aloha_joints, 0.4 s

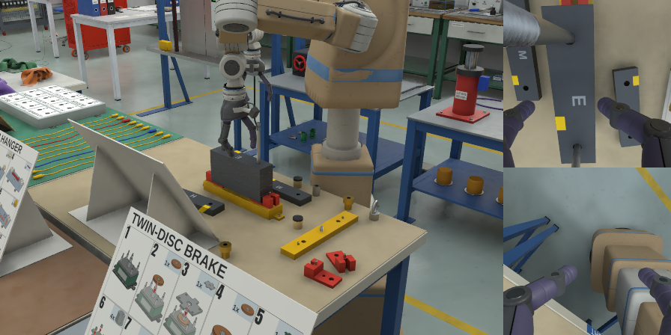R joints 107 54 -126 123 -66 -4 -25, 303 -348 946, 0 0 -100, -100 0 0, 64, tips 0 -19 146, 0 62 147. L joints 107 28 -121 122 -63 1 49, 311 219 963, -2 0 -100, 66 75 -1, 65, tips 0 19 146, 0 -63 147. Torso joints 585. Base. Camera 181 1571 1510, 6 -91 -40, -100 -6 -1
[1.869, 0.482, -2.120, 2.132, -1.094, 0.025, 0.862, 0.52, 0.000, 0.019, 0.146, 0.000, -0.063, 0.147, 1.864, 0.948, -2.199, 2.149, -1.152, -0.068, -0.437, 0.51, 0.000, -0.019, 0.146, 0.000, 0.062, 0.147, 0.585, 0.000, 0.000, 0.000]

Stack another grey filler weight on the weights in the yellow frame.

[1.841, 0.313, -2.036, 2.361, -1.126, -0.074, 1.242, 0.52, 0.000, 0.019, 0.146, 0.000, -0.063, 0.147, 1.864, 0.948, -2.199, 2.148, -1.152, -0.067, -0.437, 0.51, 0.000, -0.019, 0.146, 0.000, 0.062, 0.147, 0.585, 0.000, 0.000, 0.000]
